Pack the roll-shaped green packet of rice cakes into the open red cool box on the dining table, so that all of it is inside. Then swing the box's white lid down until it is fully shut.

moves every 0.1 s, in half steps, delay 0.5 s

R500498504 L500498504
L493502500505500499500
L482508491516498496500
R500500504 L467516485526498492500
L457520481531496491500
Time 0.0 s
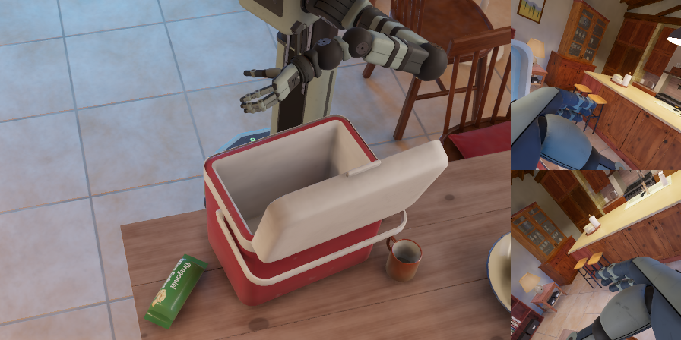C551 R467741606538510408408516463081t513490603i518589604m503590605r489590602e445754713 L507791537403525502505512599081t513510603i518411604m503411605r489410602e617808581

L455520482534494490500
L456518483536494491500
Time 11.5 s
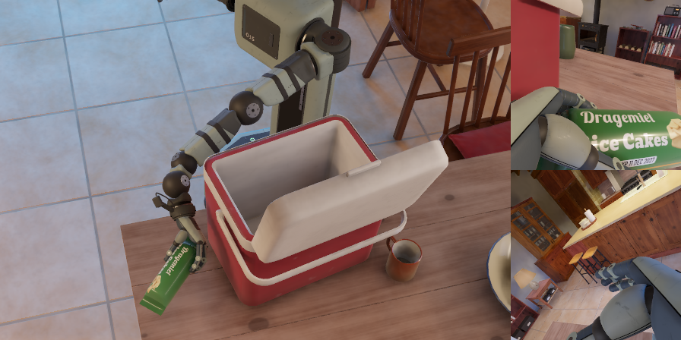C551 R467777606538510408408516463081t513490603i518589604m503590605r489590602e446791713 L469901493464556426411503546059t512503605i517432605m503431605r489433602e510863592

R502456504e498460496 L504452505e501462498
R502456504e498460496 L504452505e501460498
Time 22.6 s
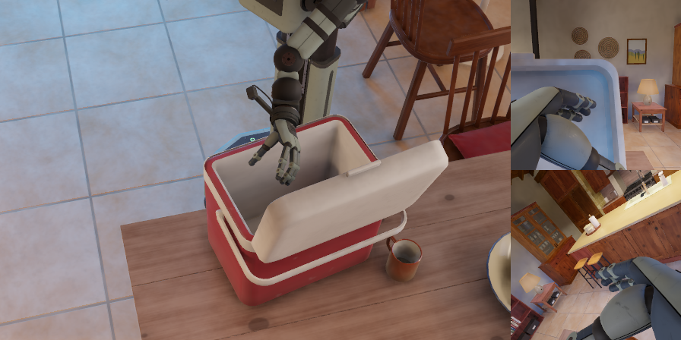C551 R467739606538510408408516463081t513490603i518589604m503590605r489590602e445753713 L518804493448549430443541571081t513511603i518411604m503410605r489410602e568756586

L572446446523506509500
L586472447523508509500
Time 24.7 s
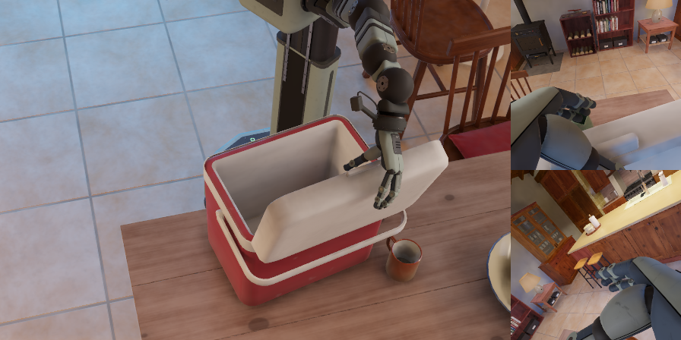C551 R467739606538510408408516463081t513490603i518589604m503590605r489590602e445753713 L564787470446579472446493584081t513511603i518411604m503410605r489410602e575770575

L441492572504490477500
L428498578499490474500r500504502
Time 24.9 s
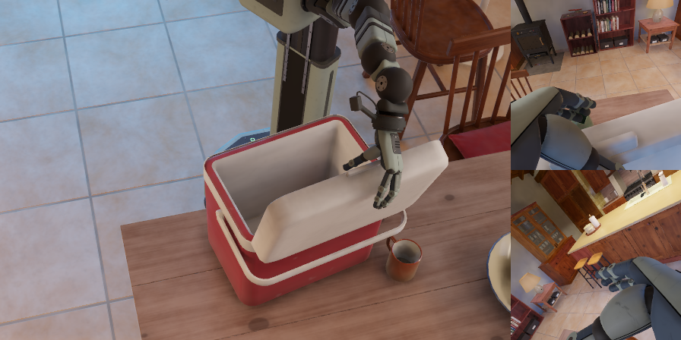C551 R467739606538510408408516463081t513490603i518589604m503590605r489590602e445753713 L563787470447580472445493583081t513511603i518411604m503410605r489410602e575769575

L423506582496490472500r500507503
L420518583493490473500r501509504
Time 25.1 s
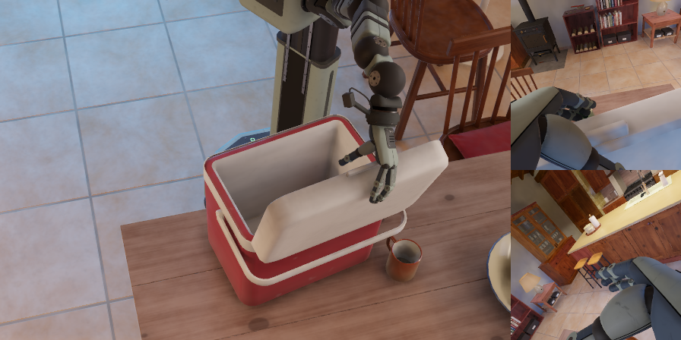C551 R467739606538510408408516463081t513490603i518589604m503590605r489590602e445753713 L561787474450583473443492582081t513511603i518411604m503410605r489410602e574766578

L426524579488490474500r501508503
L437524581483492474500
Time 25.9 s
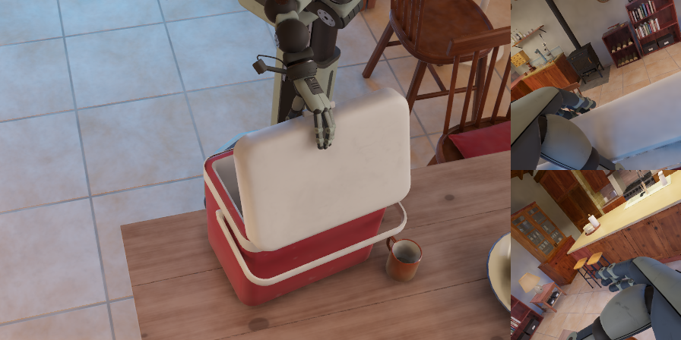C551 R466740606538510408408516464081t513490603i518589604m503590605r489590602e445753713 L534792509491589456434528570081t512511603i518410604m503410605r490413603e556745606

L472558546488516474500
L475558538490518473500t501498501
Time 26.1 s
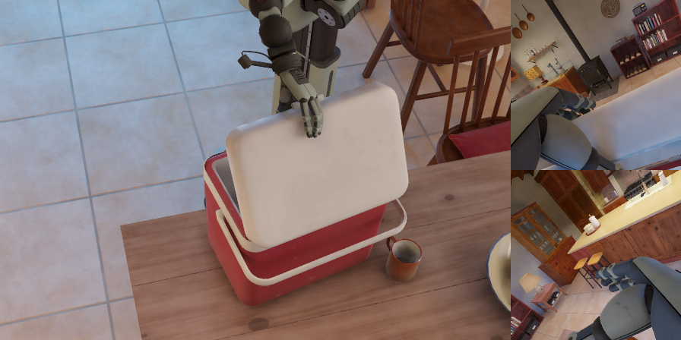C551 R467739606538510408408516463081t513490603i518589604m503590605r489590602e445753713 L531795515497587451437537568081t512511603i518410604m503410605r490412603e554744608

L476560532492518474500
L478564529492520474500t502497501
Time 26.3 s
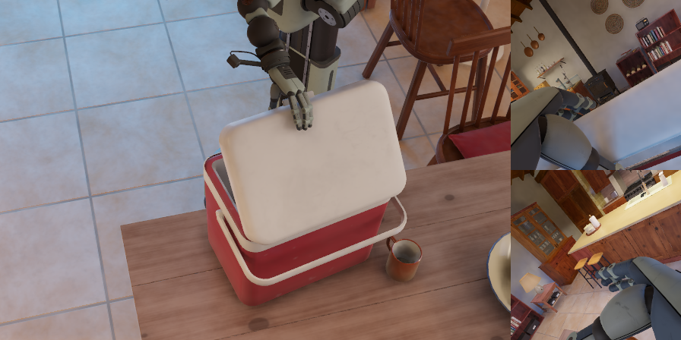C551 R467739607538510408408516463081t513490603i518589604m503590605r489590602e445753713 L527801523505583445443548567081t512511603i518410604m503410605r490411602e548744613

L478564524493520477500
L479566520495520481500t502495502e450548479
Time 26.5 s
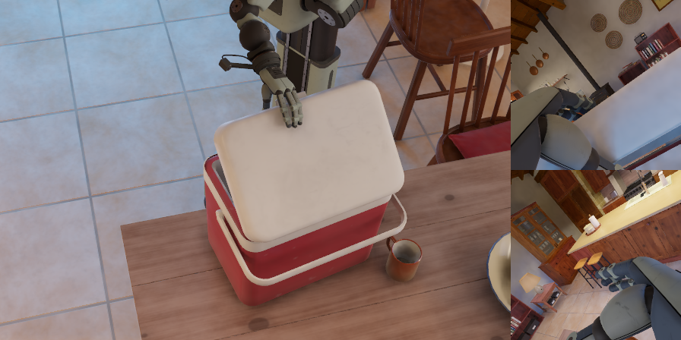C551 R467739606538510408408516463081t513490603i518589604m503590605r489590602e445753713 L522809530511578439455559568081t512512603i518410604m503410605r490410602e537747617

L483560513499516486500t501494502e463544473
L486556508502514492500e473538472
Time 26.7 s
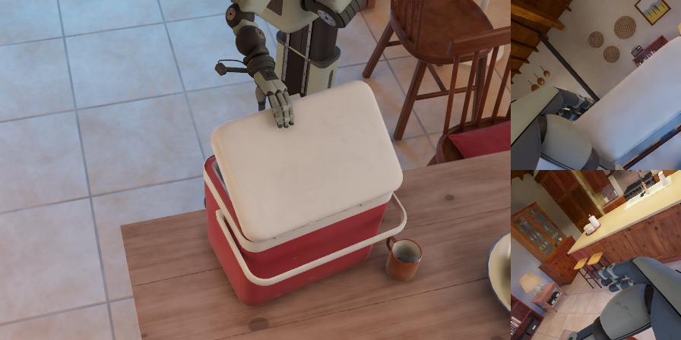C551 R467739607538510408408516463081t513490603i518589604m503590605r489590602e445753713 L520814533513576436464564568081t512513602i518410604m503410605r490410602e534748617

L489548507502514497500t502495502e478532475
L490542505502512501500t503495502
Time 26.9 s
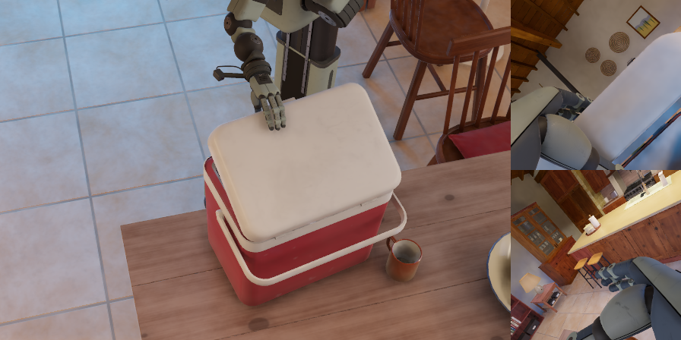C551 R467739607538510408408516463081t513490603i518589604m503590605r489590602e445753713 L517823537515572432478570569081t513514602i518410604m503410605r490410602e523755618

L492530502502512504500
L491518499501512505500
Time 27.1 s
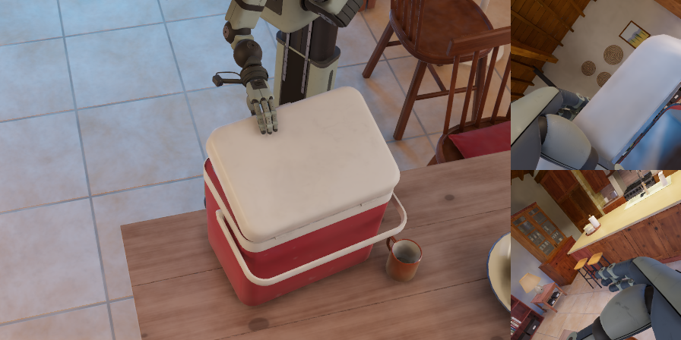C551 R467739607538509408408516463081t513490603i518589604m503590605r489590602e445753713 L515828539515570431486571569081t512512602i518410604m503410605r490410602e521758617

L492510498503510507500t503494502i502502501
L490504497507510509500t503494502i502503501m502502500
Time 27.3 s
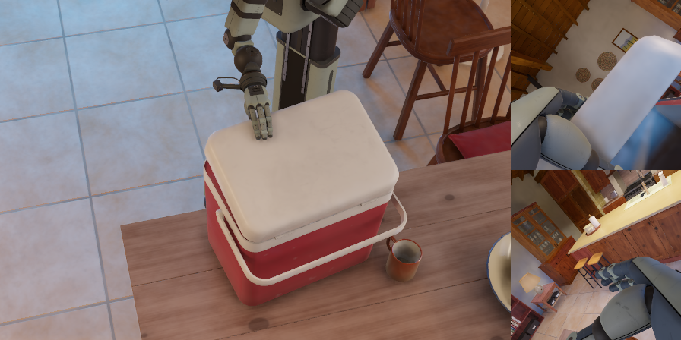C551 R467739606538510408408516463081t513490603i518589604m503590605r489590602e445753713 L513834540513571431492571570081t511511603i518410604m503410605r490410602e517762614

L491500499508510510500t502494502i503503502m502502501
L491500504509510508500m503503501
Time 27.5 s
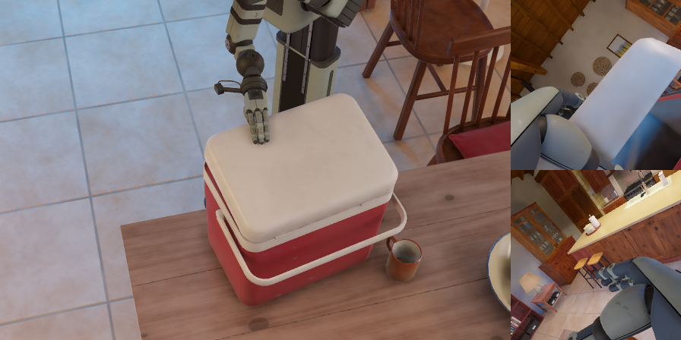C551 R467739607538510408408516463081t513490603i518589604m503590605r489590602e445753713 L512838541509571430495570571081t512512603i517409604m503409605r490410602e515765613

L493500508508508507500t501494502m502502501
L496498511508506507500i500499500
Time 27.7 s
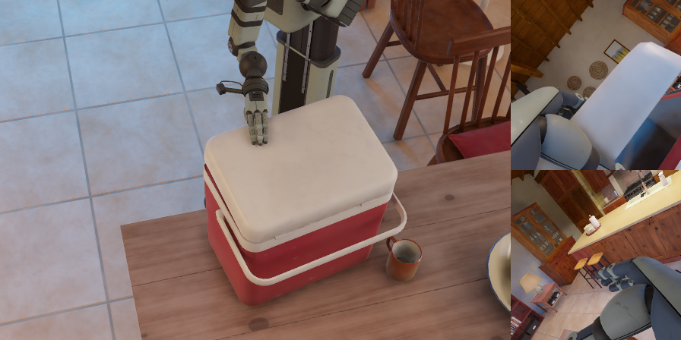C551 R467739607538510408408516463081t513490603i518589604m503590605r489590602e445753713 L512840542505571430497570571081t513512603i516409603m502409605r490410602e514767612

L497500512509506508500m499499499
L497500512509508508500t499498500i499498499
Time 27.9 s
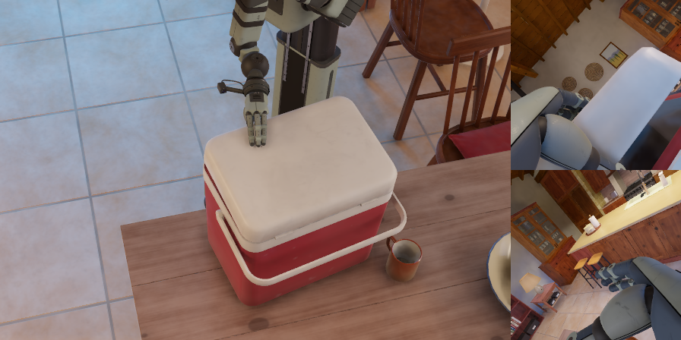C551 R467739606538510408408516463081t513490603i518589604m503590605r489590602e445753713 L511840542500572431497569572081t513511603i516410604m502409605r490410602e514767612

L497504510508508507500t498503499m499499500
L499504506508506507500t498505499
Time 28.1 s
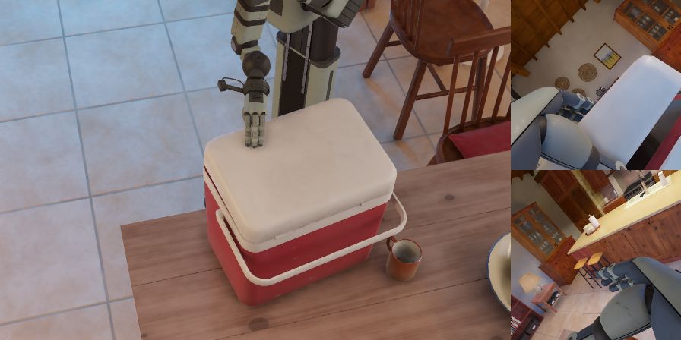C551 R467739606538510408408516464081t513490603i518589604m503590605r489590602e445753713 L509841542495575434498566575081t514510604i519413605m504411606r490410602e516764611

hold
hold
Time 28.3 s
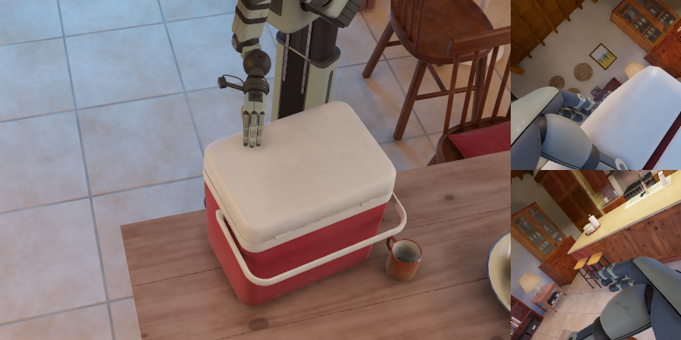C551 R467739606538510408408516463081t513490603i518589604m503590605r489590602e445753713 L508841543492576436498565576081t515507604i519412605m504411606r490410602e517763611

hold
hold
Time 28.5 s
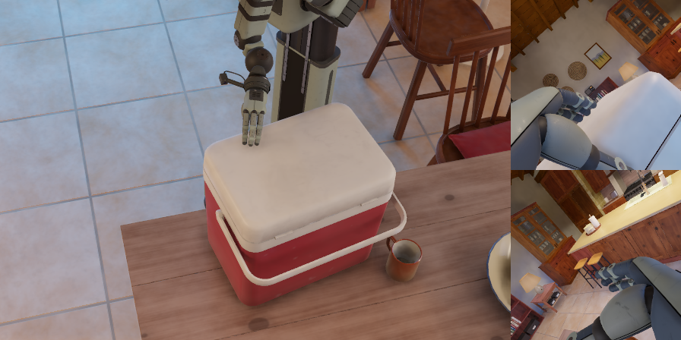C551 R467739607538510408408516463081t513490603i518589604m503590605r489590602e445753713 L507841545488578438499562578081t514506605i518411604m503411605r490410602e519761611

hold
hold
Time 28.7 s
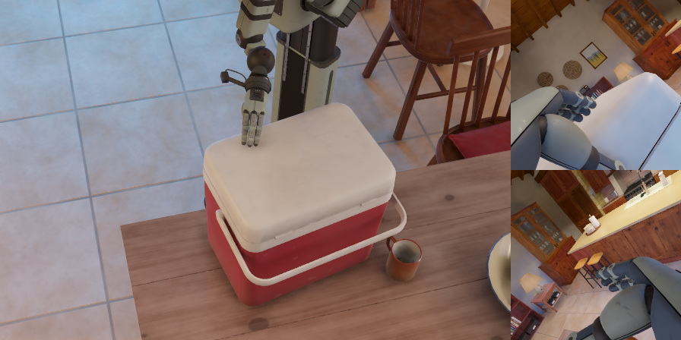C551 R467739606538510408408516463081t513490603i518589604m503590605r489590602e445753713 L507842545485579441499560580081t513510603i518411604m503410605r490410602e521760610

L504502500
hold
L504500500
hold
